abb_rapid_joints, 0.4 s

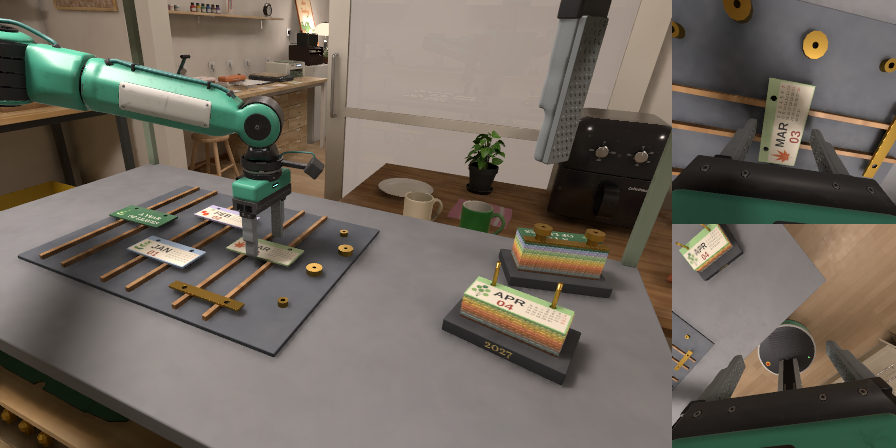R joints 118 27 -90 102 -63 97 -103, 498 -59 334, 0 0 -100, 0 -100 0, 110. L joints 98 78 -109 106 89 -79 -27, 506 484 42, 0 0 -100, -82 -57 1, 72. Torso joints 618. Base. Camera 269 -131 387, 48 76 -43, 86 -51 4
T_ROB_R: MoveAbsJ [118.1,26.9,-89.9,102.0,-62.8,97.0,-103.1], vmax, fine, tool0;
T_ROB_R: g_MoveTo 110.0;
T_ROB_L: MoveAbsJ [97.9,77.7,-108.9,105.9,88.7,-78.7,-27.0], vmax, fine, tool0;
T_ROB_L: g_MoveTo 72.0;
Set_torso [617.5];
Set_base [0.0,0.0,0.0];

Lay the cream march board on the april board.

T_ROB_L: MoveAbsJ [96.4,77.2,-109.2,105.3,88.0,-76.9,-26.9], vmax, fine, tool0;
Set_base [0.1,-0.1,0.0];
